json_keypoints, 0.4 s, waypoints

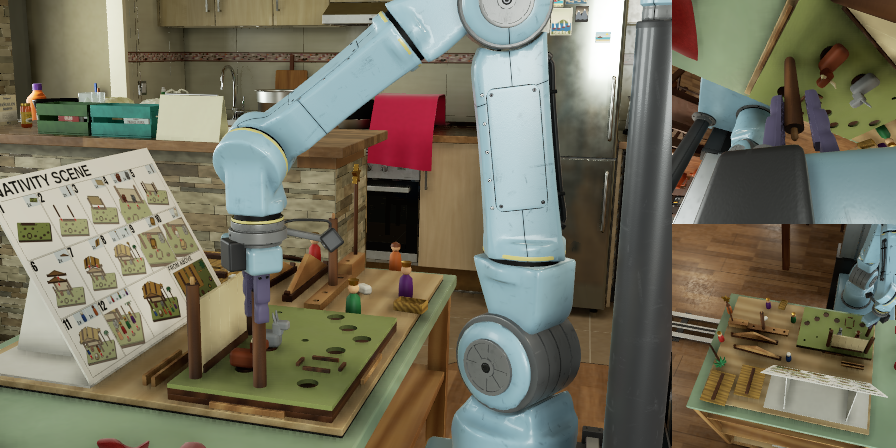R 367 59 135, -1 0 -100, 71 -71 -1, 22. Base. Camera 4 922 446, 29 -93 -21, -96 -30 0
{"arm": {"points": [368.0, 58.5, 254.6, 352.3, 73.2, 134.8, 381.6, 43.8, 134.5]}, "base": [0.0, 0.0, 0.000]}

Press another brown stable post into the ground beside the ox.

{"arm": {"points": [366.5, 59.9, 256.5, 348.9, 75.3, 136.6, 381.2, 42.8, 136.4]}, "base": [0.0, 0.1, 0.000]}
